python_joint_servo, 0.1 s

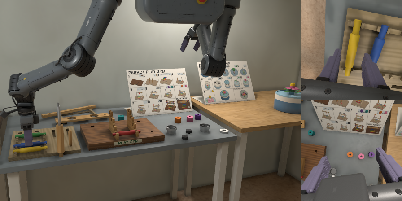R joints -6 -8 6 139 22 -107 -48, 408 -257 435, 47 17 -87, 34 -94 0, 94. L joints -22 22 45 70 -58 -53 -77, 150 594 76, 0 0 -100, 100 4 0, 42. Torso joints 738. Base. Camera -1145 481 615, 91 -30 -28, -31 -95 3
right.servo_j([-0.102, -0.143, 0.105, 2.432, 0.383, -1.869, -0.842])
right.gripper.move(0.094)
left.servo_j([-0.392, 0.378, 0.788, 1.217, -1.010, -0.919, -1.337])
left.gripper.move(0.042)
torso.move(0.738)
base.move(0.000, 0.000, 0.000)

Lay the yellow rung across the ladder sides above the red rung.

left.servo_j([-0.392, 0.378, 0.781, 1.210, -0.998, -0.915, -1.343])
